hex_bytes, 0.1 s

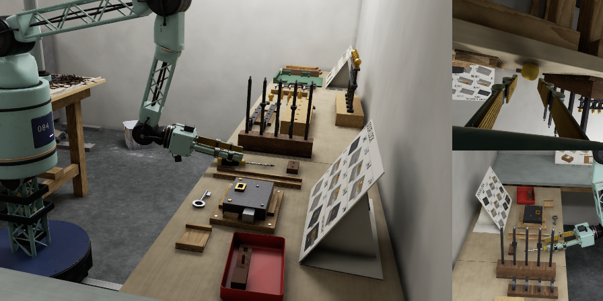R 59 553 1435, 98 21 -2, 2 1 100, 60. Base. Camera 1362, 1 35 93, 100 -4 0

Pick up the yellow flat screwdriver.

8457FC7FE7FF7B7806A91800800800
